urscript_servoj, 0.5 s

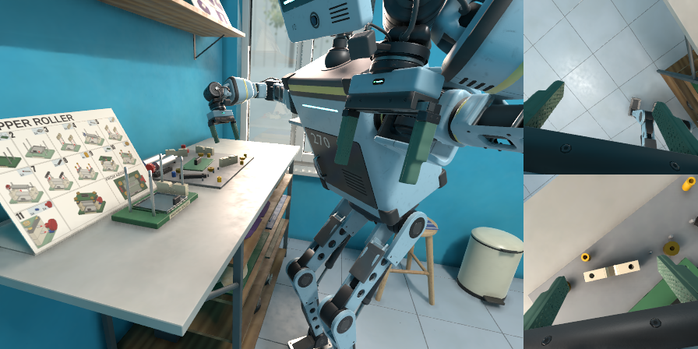R joints 105 103 -78 113 -63 94 -107, 292 -477 129, -18 39 -90, 89 46 1, 110. L joints 140 85 -78 132 103 -109 48, 350 394 267, 19 8 -98, 1 -100 -8, 110. Torso joints 384. Base. Camera 643 670 370, -39 -86 -32, -91 40 4
servoj([1.8258, 1.8048, -1.3651, 1.9771, -1.1033, 1.6354, -1.8669]) # right
rq_move(0) # right
servoj([2.4390, 1.4896, -1.3567, 2.3109, 1.7921, -1.9045, 0.8400]) # left
rq_move(0) # left
set_torso([0.384])
set_base([0.000, 0.000, 0.0000])

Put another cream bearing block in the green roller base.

servoj([1.8123, 1.8095, -1.3749, 1.9779, -1.1212, 1.6316, -1.9021]) # right
servoj([2.4390, 1.4888, -1.3566, 2.3106, 1.7921, -1.9056, 0.8406]) # left
